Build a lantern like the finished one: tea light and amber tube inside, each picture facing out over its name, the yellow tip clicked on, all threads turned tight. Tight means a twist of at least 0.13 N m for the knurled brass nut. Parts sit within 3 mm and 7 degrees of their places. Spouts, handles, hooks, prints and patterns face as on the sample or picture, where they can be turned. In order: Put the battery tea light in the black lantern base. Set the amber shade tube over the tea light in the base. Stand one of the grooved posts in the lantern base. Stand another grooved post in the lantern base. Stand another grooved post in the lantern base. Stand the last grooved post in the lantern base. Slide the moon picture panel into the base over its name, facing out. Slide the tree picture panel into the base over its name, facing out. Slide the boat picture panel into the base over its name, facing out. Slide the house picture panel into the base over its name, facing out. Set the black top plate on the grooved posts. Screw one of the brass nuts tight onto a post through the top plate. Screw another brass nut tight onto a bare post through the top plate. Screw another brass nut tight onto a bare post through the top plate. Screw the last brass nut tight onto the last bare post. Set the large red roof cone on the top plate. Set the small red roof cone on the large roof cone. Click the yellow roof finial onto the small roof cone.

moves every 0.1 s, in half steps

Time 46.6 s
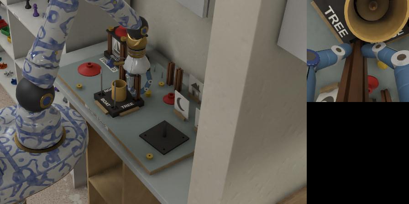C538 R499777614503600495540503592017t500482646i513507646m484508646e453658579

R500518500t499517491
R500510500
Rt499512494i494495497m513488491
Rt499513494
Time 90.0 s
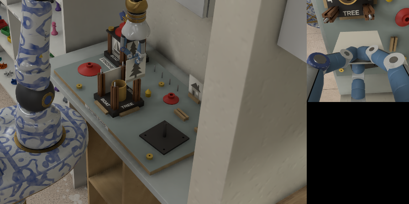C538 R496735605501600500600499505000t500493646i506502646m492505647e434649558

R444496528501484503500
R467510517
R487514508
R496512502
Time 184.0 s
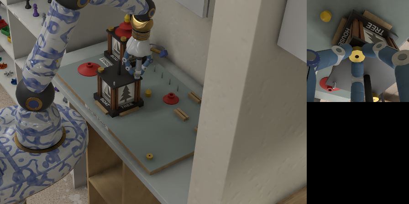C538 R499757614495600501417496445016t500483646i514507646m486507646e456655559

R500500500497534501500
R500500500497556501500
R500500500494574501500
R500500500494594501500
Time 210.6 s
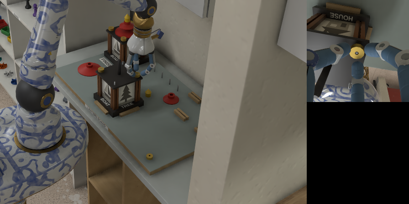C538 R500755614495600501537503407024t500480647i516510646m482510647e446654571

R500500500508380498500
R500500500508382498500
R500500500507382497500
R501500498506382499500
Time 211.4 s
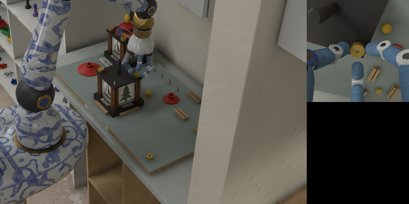C538 R500755614495600501587504549025t500479647i517510646m482510646e448654568

R500500500506380499500
R500498500506380499500
R500498500508382498500
R500500500508382498500
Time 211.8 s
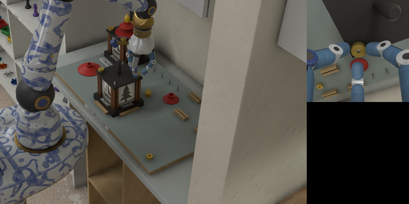C538 R500755614495600501519500598025t500479647i517510646m482510646e449654567

R500500500507380497500
R502500501506380499500
R500500500506380499500
R500500500507382500500
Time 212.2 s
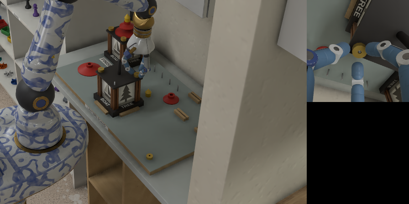C538 R500755614495600500438497578025t500479647i517510646m482510646e450654565

R500500500508382498500
R500500500508380498500
R497502501507380497500
R496506499507382497500
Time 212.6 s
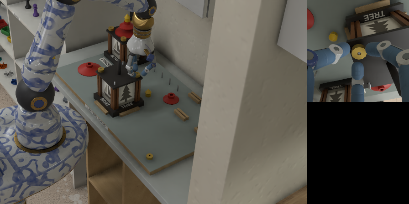C538 R500755614495600501400495504025t500479647i517510646m482510646e451654564

R496508499506382499500
R497508501507390500500
R499506502504428501500
R498502499503472499500
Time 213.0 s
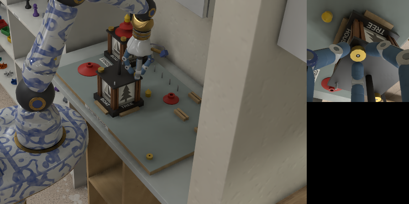C538 R499757614494600501417496444025t500479647i517510646m482510646e453654563

hold
hold
R500500500500504500500t500503500i498499500m502499500
R500500500498508499500t500505500i497498500m504498500
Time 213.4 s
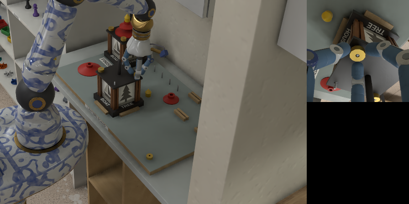C538 R499757614495600501417496445023t500481647i517510646m482510646e453654562

R500500500497514501500t500505500i497498500m504498500
R500500500499524502500t500503500i496498500m504498500
R500500500497554501500t500500499i501500500m504498500
R500500500494584501500t500504498i497498498m503498498
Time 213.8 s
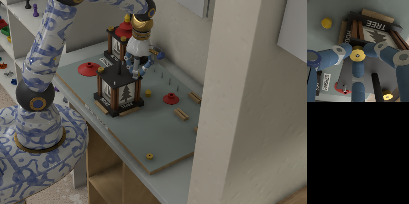C538 R499757614495600501404495471019t500482647i515509647m486509647e453654563

R500500500494600501500t500509496i491495495m509494495
R501500498494604501500t500515493i484491491m514490490
R499498497494604501500t500515493i483490490m516489490
R500498500494604501500
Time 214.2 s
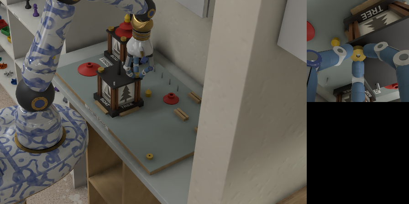C538 R499757614495600501410495544015t500484646i514508646m487508646e451654564

R499498502493604503500
R499498502493604503500
R500498500493604500500
R500498500493604500500
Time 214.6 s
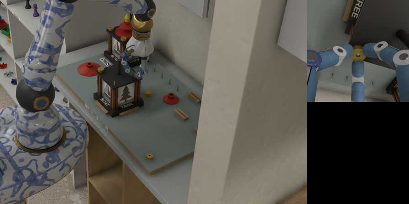C538 R499757614495600501455497589015t500484646i514508646m487507645e450654566

R500498500494604501500
R499498502494602501500
R497498501494594501500t500512494i485493492m511492493
R497498501496582502500t500511495i487494494m509493495
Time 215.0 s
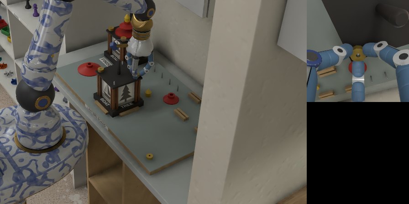C538 R499757614496600500526501597015t500484646i515507646m488508645e449654567

R500498500496576502500t500513494i485493492m511491493
R499498502496574502500t500514493i483492491m512490492
R499500502494574501500t500515493i482492490m513489492
R497498501496574499500m512489492
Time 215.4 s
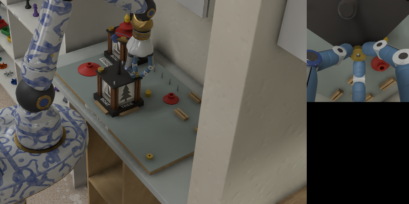C538 R499757614495600500576504565015t500484647i515505646m488509646e448654568

R500498500497574501500i481494490m511488492
R500498500496574502500i482496491m512485491
R500500500496574502500
R500500500494574501500i482499491m511482490
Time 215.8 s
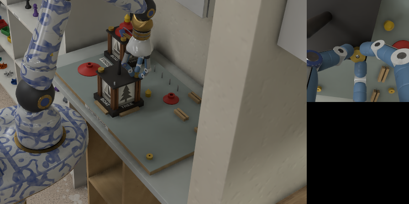C538 R499757614495600501597505524014t500485646i514503645m489511646e448654569

R500498500496576499500
R500500500496572499500t501513493i481500491m511481490
R500498500497554501500
R500498500499538502500t501513493i481502492m510479490
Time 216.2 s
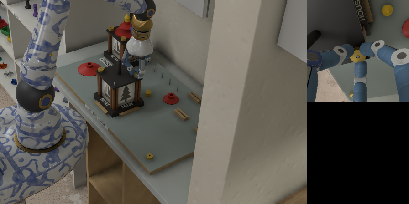C538 R499757614495600501596505473014t500485646i514503645m488512646e447654570

R500500500499528502500
R500500500498526499500t501513493i481503492m510478489
R500500500500492500500
hold
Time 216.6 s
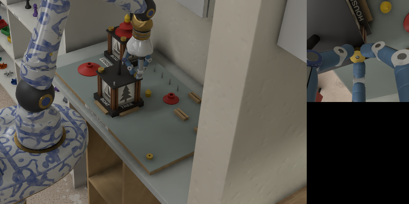C538 R499757614495600501594505466014t500485646i513505645m486510646e447654570

hold
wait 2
Rt500507497i491499496m509491495
R500498500t500501500i499500500m501499500
Rt500499500i501501500m499500500
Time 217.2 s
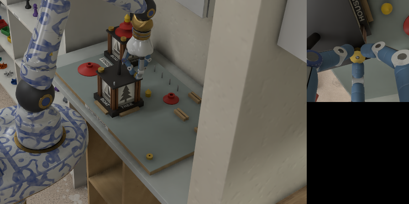C538 R499757614494600500595505470016t500485646i513505645m484510647e447654570

Rt500498500i501501500m499500500
Rt500498499i501502499m498500499
Rt500498500i502502500m498500500
Rt500497500i502502500m497501500
Rt500498500m498501500
Rt500497500i502502501m499500500
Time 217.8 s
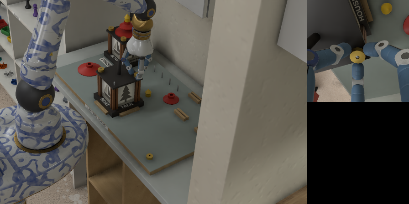C538 R499757614494600501595505470023t500481646i516508645m481511647e447654570

Ri502502501
R500494500i502502501
R500482500
R501468491501498498500
R505460474501490498500
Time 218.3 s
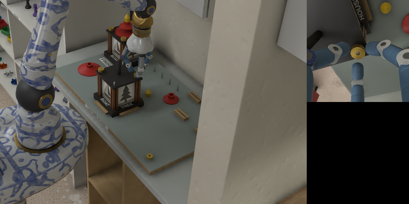C538 R499753614495600501595505470027t500479646i518510646m480511647e446653569

R509466446501482498500
R515488414501470498500
R519512391501460498500t500499501
R521530380501452498500
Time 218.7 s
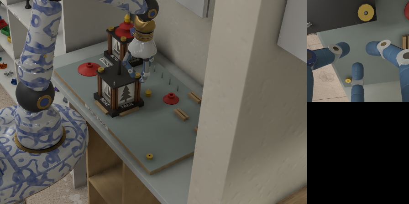C538 R502750598496600501599504490027t500479646i519510646m480511647e442651561

R522540378501446496500i500501500
R521548380501442496500
R520554382501442496500
R519558383499444494500
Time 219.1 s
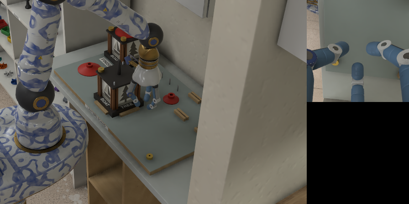C538 R506758576498600501597502525028t500478647i518511646m480511647e443651557

R520562386498448496500
R518566392498456496500
R518568407498468496500
R513562432499480497500
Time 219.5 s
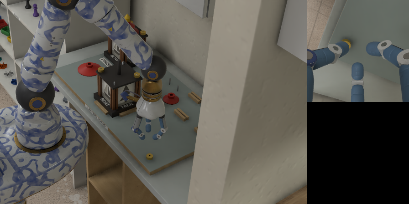C538 R510773551500600500582500558028t500478647i518511646m480511647e453653555

R509552458498490499500
R503540481
R501526496
R500512500
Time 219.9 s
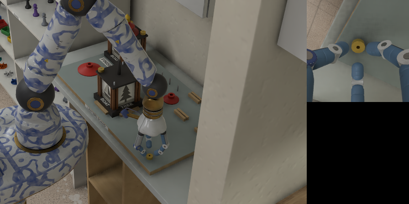C538 R511782545500600500579500561028t500478647i518511646m480511647e461656554

hold
hold
hold
R499512502
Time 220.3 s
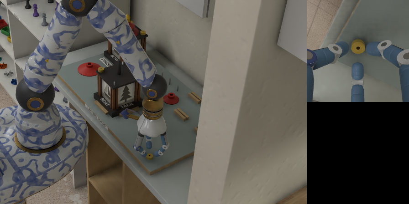C538 R511782545500600500579500561028t500478647i518511646m480511647e461657554

R501522503498500499500
R502526501
R500522500
R498514499
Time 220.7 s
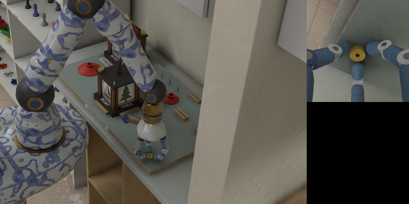C538 R511788545500600499579500561028t500478647i518511646m480511647e465658555

hold
R500500500
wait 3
Rt500506500i496498501m505498500
hold
Rt500506500i496497500m505497500
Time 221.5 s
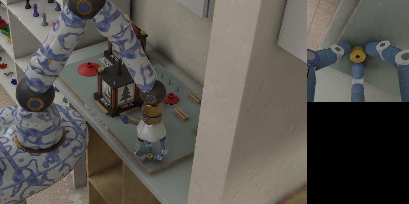C538 R511788545501600499579500561021t500482647i516510647m483510647e465659555

Rt500506499i495497499m505497499
Rt500502499i498499499m501499499
Rt500505498i494496497m506497497
Rt500508496i489493494m510494494
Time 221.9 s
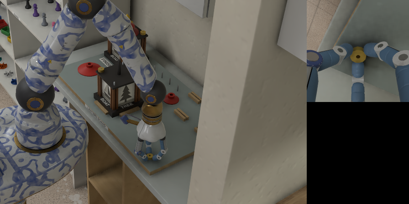C538 R511788545501600499579500561018t500484647i515509647m485509647e465659555

Rt500511495i486492493m513492493
Ri487492493
R500498500
R500496500i489492494
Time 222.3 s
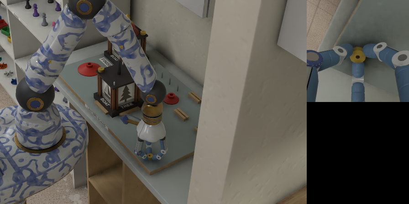C538 R511788545501600499579500561016t500484647i513508646m486508646e465659555

R500492500
R498480506500490500500
R491464518500472500500
R480452535500450500500
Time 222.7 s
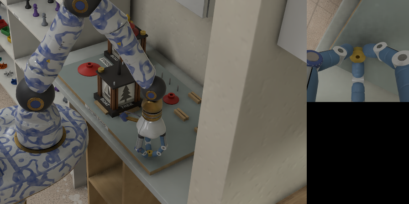C538 R511784547501600499573500568016t500484647i514508646m486508646e461657555

R473448549500428500500
R471450555500414500500
R468454556499406502500
R469458554501404503500
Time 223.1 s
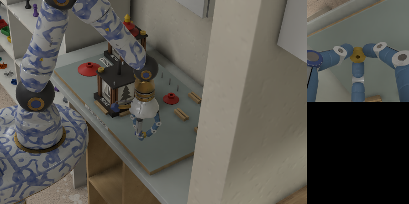C538 R505773558501600499524501597016t500484647i514508646m486508646e448652554

R472462553501402503500
R473466552502402501500
R472466551500402500500
R472466551500402500500m511492494
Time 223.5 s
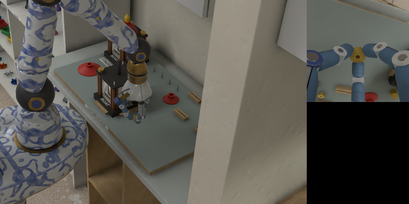C538 R499766568501600499455501589016t500484647i514508646m486508646e439650554

R472466551502402501500
R473468552502402501500
R470468552499402502500
R468466556499402502500
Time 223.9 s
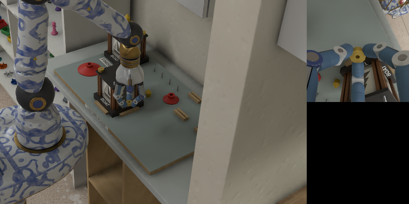C538 R494760578501600500411501546016t500484647i514508646m486508646e432649553

R468464560502404501500
R466464564502408501500
R464464565502416501500
R466468564502434501500
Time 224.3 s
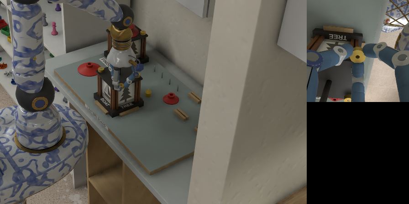C538 R486753590501600499402501480016t500484647i514508646m486508646e427649553

R470474557502460501500
R478486541500482500500
R487502523
R496508507
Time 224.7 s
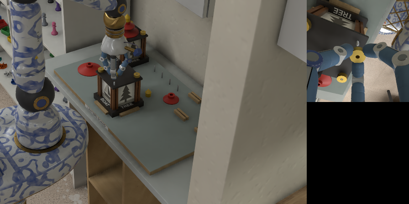C538 R481749601501600500411501455016t500484647i514508646m486508646e426649553

R499506502t500511495m510492495
hold
hold
hold
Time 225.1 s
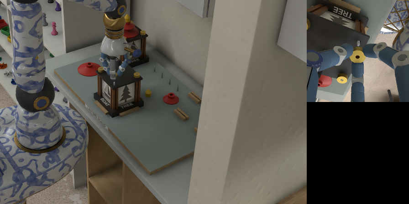C538 R480750601501600500410501456016t500484647i513508646m486508646e427649553

hold
hold
R501500498
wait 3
R500502500
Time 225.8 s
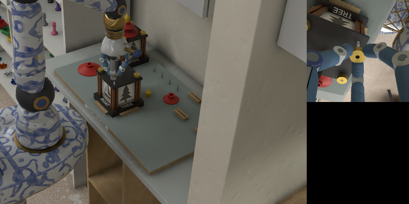C538 R481750601501600500410501456016t500484647i513508646m486508647e426649553

R500506500502500501500
R500508500503500499500t500511494i490491494m511492494
R501510498
R501510498
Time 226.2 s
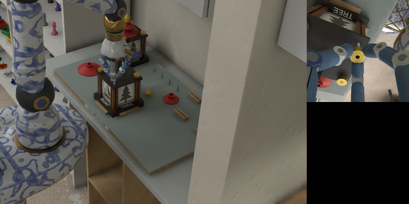C538 R481751601501600501410501456016t500484647i514508646m486508647e427649553

R500510500
R500510500503500499500
R498510499
R500510500
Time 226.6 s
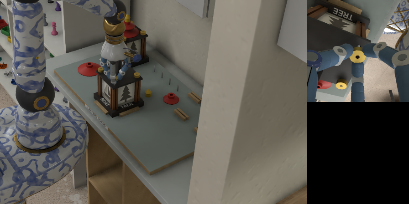C538 R481754601501600502410502456016t500484646i514508646m486508646e427649554

R500510500
R500510500
R501508498503500499500
R501508498506500499500
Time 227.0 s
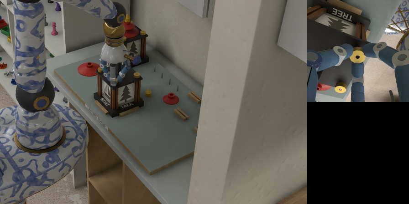C538 R481756601501600503410503456016t500484646i514508646m486508646e428649554

R500508500506500499500
R500506500504500501500
hold
R500500500500500500500
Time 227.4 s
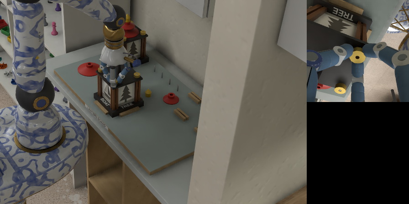C538 R480757601501600506410504456016t500484646i514508646m486508646e428649554

hold
hold
hold
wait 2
R500500500500516500500
